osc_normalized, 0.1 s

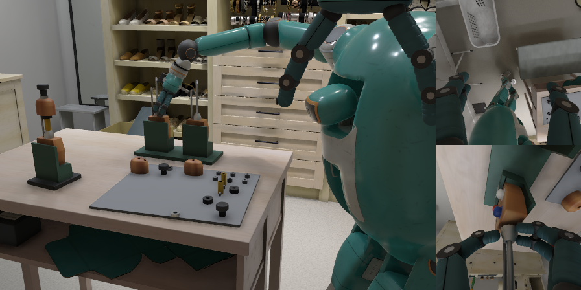R 549 -527 142, 47 -2 -88, 5 100 1, 22, tips 0 -21 129, 12 19 130, -12 18 131. L 301 437 380, -1 0 -100, 82 -58 -1, 126, tips 0 75 145, 12 -74 147, -12 -74 147. Base. Camera 485 837 466, -10 -95 -31, -99 10 0

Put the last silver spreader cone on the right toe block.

[0.004, 0.000, 0.093, 0.000, 0.000, 0.000, 0.51, 0.000, 0.012, -0.002, 0.000, 0.008, 0.003, 0.000, 0.000, 0.000, 0.000, 0.000, 0.000, 0.000, 0.000, 0.000, -1.00, 0.000, 0.000, 0.000, 0.000, 0.000, 0.000, 0.000, 0.000, 0.000, 0.000, 0.000, 0.000]
